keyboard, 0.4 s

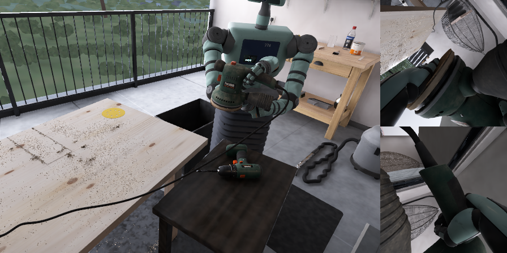R 217 292 819, -71 46 -53, -5 -78 -62, 0, tips 13 33 101, 18 40 102, 5 36 99. L 186 353 889, -39 -89 -23, 82 -45 35, 24, tips 45 -88 62, 22 -121 81, 5 -129 85. Camera 1434, 4 51 86, 100 -7 0

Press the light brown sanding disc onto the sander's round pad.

L> a1 f30 z2 thumb 2 1 0 middle 0 1 1
